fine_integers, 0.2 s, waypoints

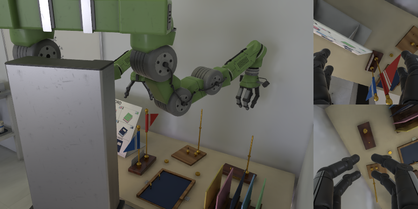R 485 -575 383, 0 0 -100, -72 69 0, 20, tips 18 -18 146, 18 18 147, -18 18 147, -18 -18 146. L 636 -19 333, 0 0 -100, 0 -100 0, 126, tips 18 74 147, 18 -74 147, -18 -74 147, -18 74 147. Base. Camera -690 -344 815, 92 15 -36, 17 -98 2
48500,-57484,38309,12331,-28872,-21,2032,1824,-1826,14630,1842,1805,14681,-1842,1829,14659,-1842,-1821,14629,63596,-1882,33266,-31404,-4,36,12610,1842,7401,14657,1842,-7409,14653,-1842,-7409,14653,-1842,7408,14653,0,0,0

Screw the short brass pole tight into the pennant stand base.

47205,-58878,33495,12453,-28818,-44,2070,1824,-1897,14631,1842,1840,14604,-1842,1903,14668,-1842,-1853,14635,63597,-1923,33270,-31411,-2,16,12610,1842,7401,14657,1842,-7409,14653,-1842,-7409,14653,-1842,7408,14653,-1,16,1
